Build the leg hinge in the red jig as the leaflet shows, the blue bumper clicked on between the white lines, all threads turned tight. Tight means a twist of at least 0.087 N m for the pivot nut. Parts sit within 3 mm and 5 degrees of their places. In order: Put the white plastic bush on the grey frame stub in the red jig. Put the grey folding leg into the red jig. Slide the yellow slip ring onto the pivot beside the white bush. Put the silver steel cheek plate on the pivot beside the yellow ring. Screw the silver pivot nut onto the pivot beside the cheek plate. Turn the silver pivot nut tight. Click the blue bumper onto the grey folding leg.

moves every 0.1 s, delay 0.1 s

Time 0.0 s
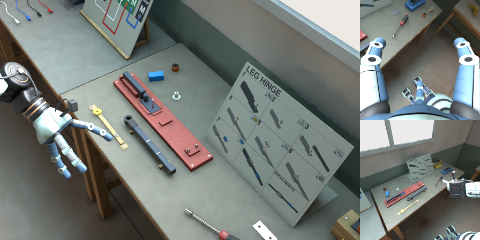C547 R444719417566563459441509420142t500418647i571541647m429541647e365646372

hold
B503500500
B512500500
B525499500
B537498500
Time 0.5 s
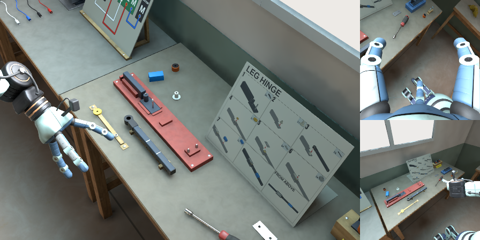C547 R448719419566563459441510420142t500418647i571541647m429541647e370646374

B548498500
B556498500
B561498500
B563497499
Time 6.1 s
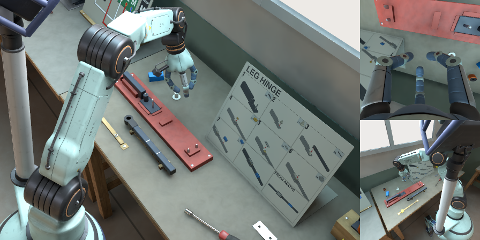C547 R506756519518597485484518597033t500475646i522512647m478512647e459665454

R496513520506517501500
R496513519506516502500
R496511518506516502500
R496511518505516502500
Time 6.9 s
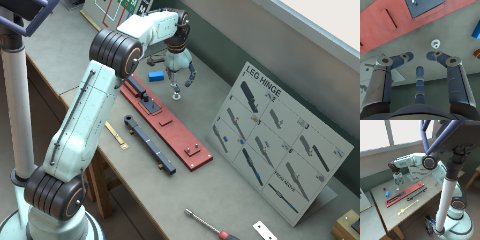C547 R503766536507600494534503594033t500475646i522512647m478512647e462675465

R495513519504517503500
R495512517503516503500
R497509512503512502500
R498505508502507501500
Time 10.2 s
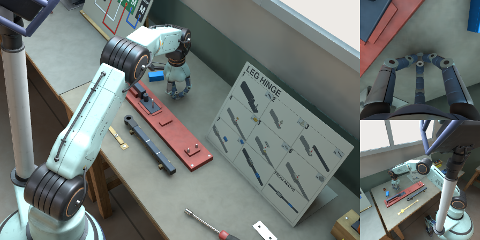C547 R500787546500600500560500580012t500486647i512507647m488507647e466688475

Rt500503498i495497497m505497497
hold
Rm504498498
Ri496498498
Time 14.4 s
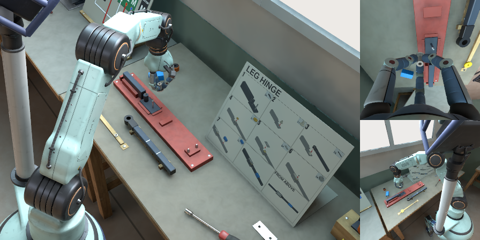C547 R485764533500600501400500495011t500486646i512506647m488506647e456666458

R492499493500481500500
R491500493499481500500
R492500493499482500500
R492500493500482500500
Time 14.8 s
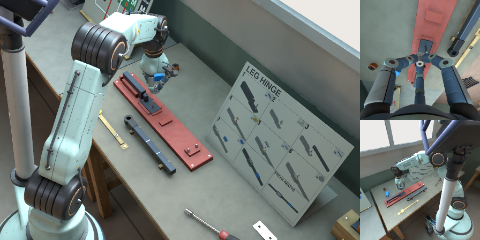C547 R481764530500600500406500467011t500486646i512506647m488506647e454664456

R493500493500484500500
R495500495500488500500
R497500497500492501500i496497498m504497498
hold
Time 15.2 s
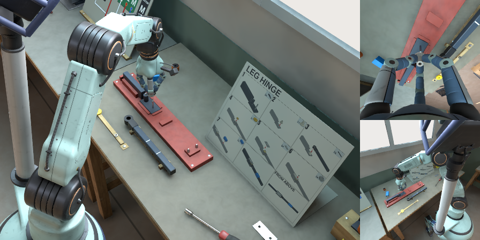C547 R478764527500600500416500445011t500486646i512506647m488506647e453662454

hold
hold
hold
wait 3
R501507499501500499500
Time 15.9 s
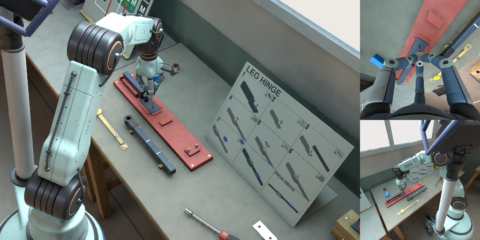C547 R478764527500600500418500443011t500486646i512506647m488506647e453662453

R503514499501500498500
R503514499
R501510500
R500509500
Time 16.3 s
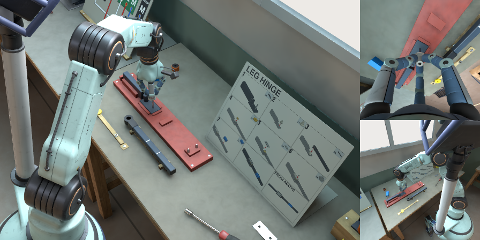C547 R479768526501600501418502443011t500486646i512506647m488506647e454663454

R500511500
R500515500
R500518500
R500519500
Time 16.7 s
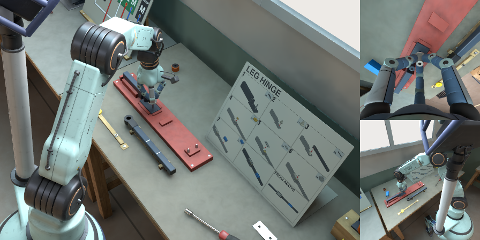C547 R479774526501600501418502443011t500486646i512506647m488506647e455664456

R500517500
R500510500
hold
hold
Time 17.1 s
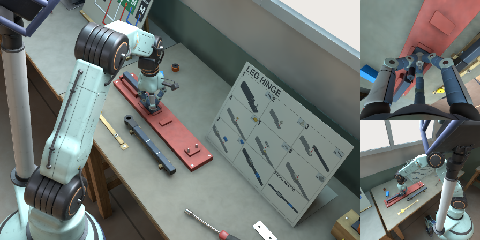C547 R479780526501600501418502443011t500486646i512506647m488506647e456667459

hold
Rt500501500i498499499m502499499
Rt500501500i499500500m501500500
Rt500498500i502501500m498501500
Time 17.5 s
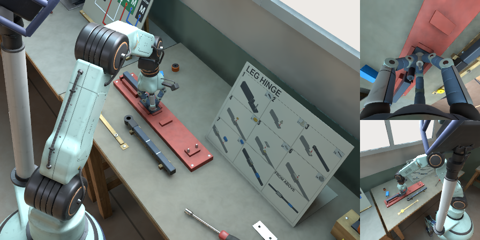C547 R479780526501600501418502443012t500485647i512506647m488506647e456667459

Rt500496500i504502500m496502500
Rt500494500i506504500m494504500
Rt500496500
Ri502502500m497502500
hold
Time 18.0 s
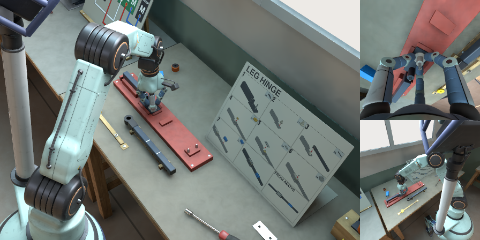C547 R479780526501600501418502443024t500480647i518510647m482510647e456667459

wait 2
R500488500t500488500i510506500m490506500
R500476498t500484500i514508500m487508500
R499470490
R498472480
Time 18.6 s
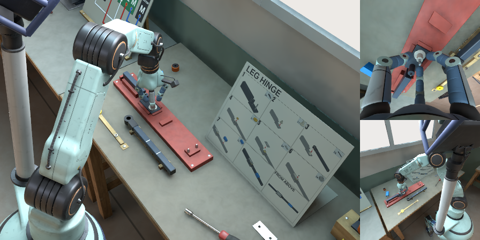C547 R479775526501600501418502443040t500471647i524513647m476513647e455665457

R496483465
R494494452
R494500447499500501500m499501500
R494502447
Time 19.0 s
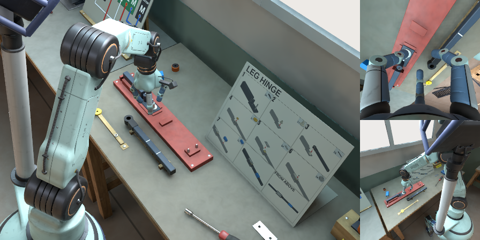C547 R477767512502600501418502443055t500464647i531518647m469517647e451656443

R494507449
R495512454
R497513471
R499513488
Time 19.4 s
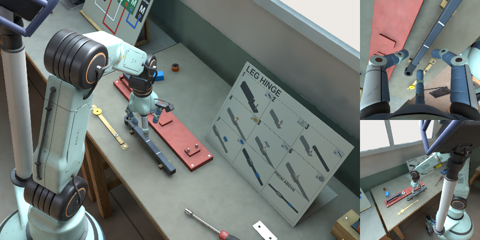C547 R475770490501600501418501443056t500464647i531518647m469518647e448650429

R500508497
R500502500
hold
hold
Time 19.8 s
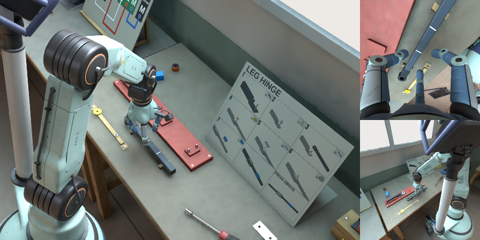C547 R475774486501600500418501443056t500464647i531518647m469518647e448650429

hold
hold
hold
R500510500500499501500
R501519500
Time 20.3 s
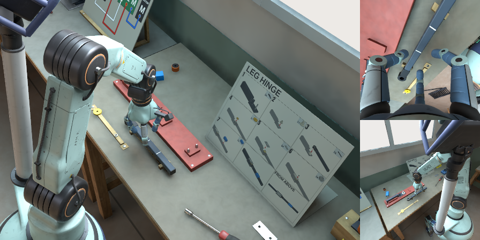C547 R475774487501600500418501443056t500464647i531518647m469518647e448650429

R501520500499499501500
R500516500
R500514500
R500513500
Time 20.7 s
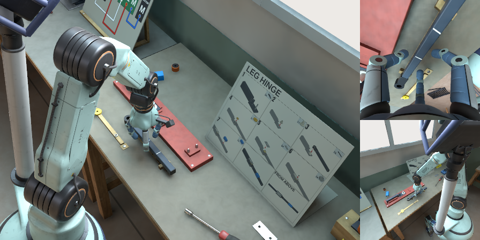C547 R475782487499600499419499442056t500464647i531518647m469518647e451653435

R500508500
hold
hold
R500500500t500505500i495497500m505497500
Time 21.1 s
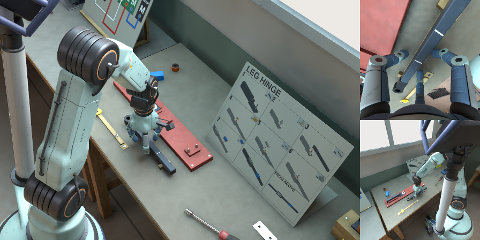C547 R475785487499600499419499442056t500464647i531518647m469518647e453654437

hold
Rt500505500i495497500
Rt500505500i495497500m505497500
Rt500505500i495497500m505497500
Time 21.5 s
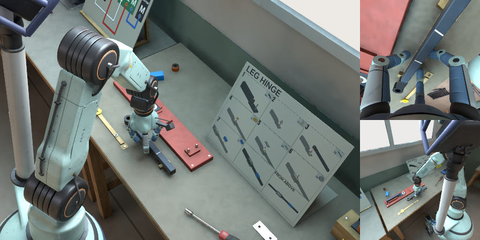C547 R475785487499600500419499442045t500469647i527515647m473515647e453654437

Rt500505500i495497500m505497500
Rt500505500i495497500m505497500
Rt500505500i495497500m505497500
Rt500505500i495497500m505497500
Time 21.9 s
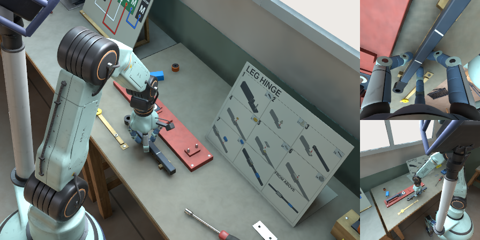C547 R475785487499600500419499442031t500476647i520511647m480512647e453654437

Rt500505500i494497500m505497500
Rt500499500i494497500m505497500
Ri494496499m501499499
Rt500499499i493495499
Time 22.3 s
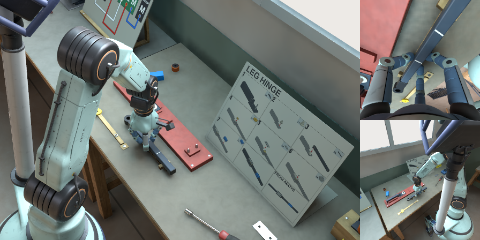C547 R475785487499600500419499442025t500477647i516510648m483510648e453654437

Ri493495498m499500499
Ri494496499
Ri494495499
Ri494495499
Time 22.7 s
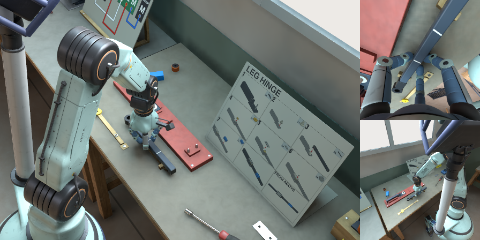C547 R475785487499600500419499442023t500475647i511508648m483510646e453654437

Rt500501500i494495499
Ri497497498m501500500
Rt500514495i483488488m516491492
Rt500527486i470481473m529483479
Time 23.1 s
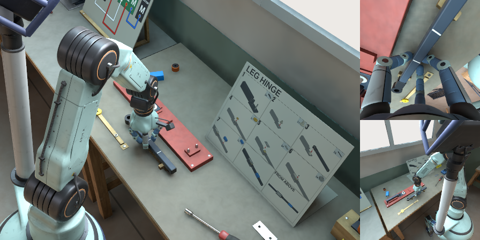C547 R475785487499600500419499442021t500474647i508507648m483510646e453654437

Rt500535479i464477461m535479469
Ri469477466m528482474
Rm529482474
hold
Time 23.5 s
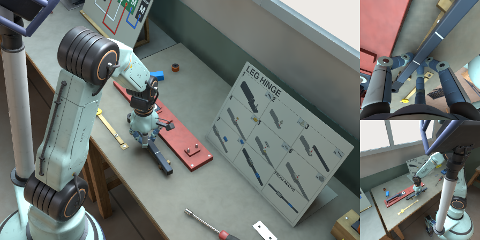C547 R475785487499600500419499442010t500477646i501506644m491506642e453654437

Ri471476467
hold
R500497500
R500486500499500499500
R500474500498500498500
R501467501497500497500
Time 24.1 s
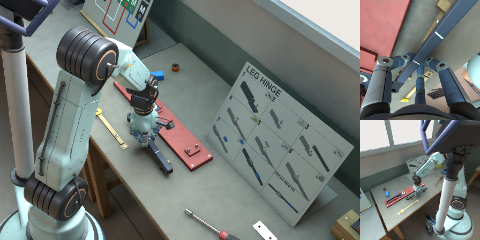C547 R475781487500600499418499442010t500477646i501506644m492506642e450652434

R504468503497500498500
R514472511496500498500t500533480i472475468
R524477520495500497500
R533485527495500496500
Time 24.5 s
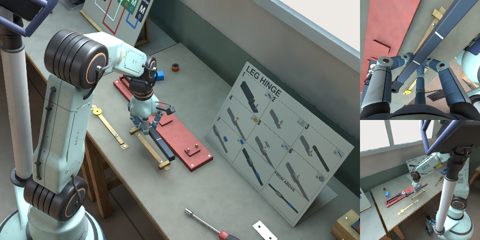C547 R478769489503600494418500442010t500477646i501506644m492506642e448651431

R535491528496500497500
R523495518498500498500
R508498506
hold
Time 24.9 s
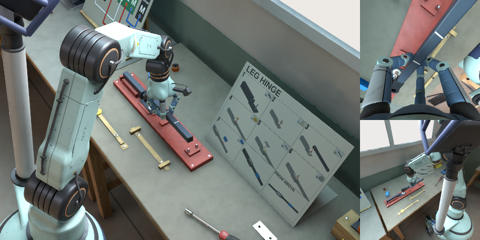C547 R491765499507599488418499442010t500477646i501506644m492506642e453656440

hold
hold
Ri473474468
hold
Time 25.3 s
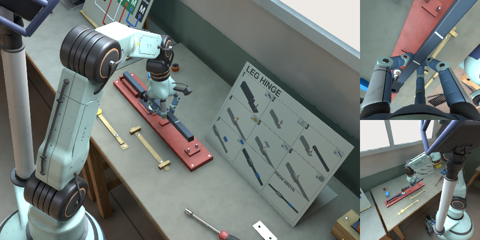C547 R491765499508599489418500442010t500477646i501506644m492506642e453656440

hold
R507505503501496498500
R513510506501492497500
R510514504501494498500
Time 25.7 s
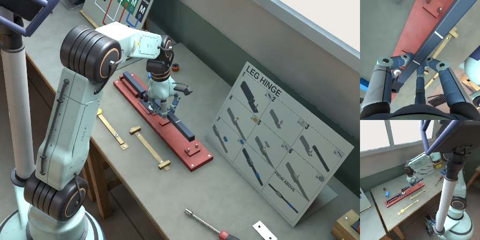C547 R492765499509599490420501440010t500477646i502506644m492506642e454656441

R504515502
R500512501
R499506501
R499503502t499534479i473473469
